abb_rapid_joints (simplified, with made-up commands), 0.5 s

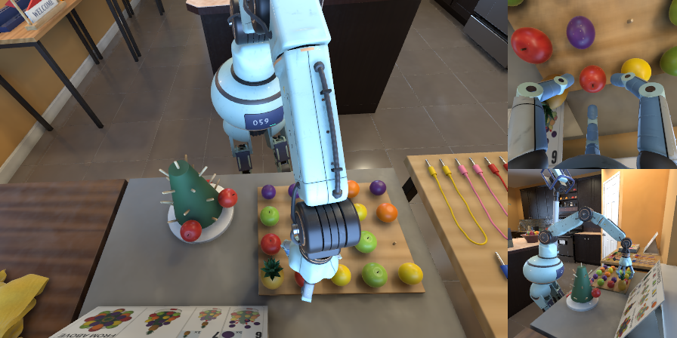R joints 5 50 72 1 50 -38, 597 -53 844, 0 1 -100, 84 54 0, 63, tips 0 -39 146, 34 19 147, -34 20 147. Torso joints 278. Base. Camera 721 -166 1426, -60 10 -80, 25 97 -7
MoveAbsJ [5.0,50.3,72.3,1.3,50.0,-38.4], v10, fine, tool0;
g_MoveTo 62.9;
Set_thumb [0.0,-39.3,146.3];
Set_index [34.2,19.4,146.6];
Set_middle [-34.3,20.1,146.6];
Set_torso [278.0];
Set_base [0.0,0.0,0.0];

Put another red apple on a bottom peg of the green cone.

MoveAbsJ [4.9,53.9,71.6,1.3,47.0,-38.4], v80, fine, tool0;
g_MoveTo 63.2;
Set_thumb [0.0,-38.7,146.3];
Set_index [34.1,19.6,146.6];
Set_middle [-34.4,20.0,146.6];
Set_base [0.0,0.1,0.0];
